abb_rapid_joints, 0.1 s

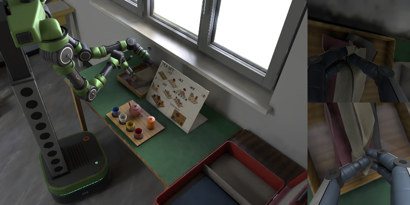R joints -35 14 90 12 -67 114, 576 80 85, 47 -17 -87, -4 -98 17, 0, tips 0 11 138, 12 20 145, -12 22 145. L joints -2 27 66 59 -59 85, 753 91 94, 48 -23 -85, 23 -90 37, 0, tips 0 -9 139, 12 -21 145, -12 -20 145. Torso joints 595. Base. Camera -18 -1435 1338, 33 65 -69, 89 -45 0
T_ROB_R: MoveAbsJ [-34.8,14.3,90.3,12.2,-66.9,113.8], vmax, fine, tool0;
T_ROB_R: g_MoveTo 0.0;
T_ROB_R: Set_thumb [0.0,10.9,138.5];
T_ROB_R: Set_index [11.5,20.1,145.4];
T_ROB_R: Set_middle [-11.5,21.7,145.2];
T_ROB_L: MoveAbsJ [-1.7,27.0,65.9,59.3,-59.1,84.9], vmax, fine, tool0;
T_ROB_L: g_MoveTo 0.0;
T_ROB_L: Set_thumb [0.0,-9.0,139.1];
T_ROB_L: Set_index [11.5,-20.6,144.6];
T_ROB_L: Set_middle [-11.5,-20.2,144.5];
Set_torso [595.0];
Set_base [0.0,0.0,0.0];

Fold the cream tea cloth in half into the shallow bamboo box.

T_ROB_R: MoveAbsJ [-36.8,16.4,85.8,11.2,-66.0,116.1], vmax, fine, tool0;
T_ROB_R: Set_thumb [0.0,21.6,131.4];
T_ROB_R: Set_index [11.5,5.0,140.1];
T_ROB_R: Set_middle [-11.5,6.1,139.9];
T_ROB_L: MoveAbsJ [0.7,27.6,63.0,61.7,-61.1,83.0], vmax, fine, tool0;
T_ROB_L: Set_thumb [0.0,-21.3,130.8];
T_ROB_L: Set_index [11.5,-7.8,140.1];
T_ROB_L: Set_middle [-11.5,-6.3,139.6];
Set_base [-0.3,0.2,0.0];
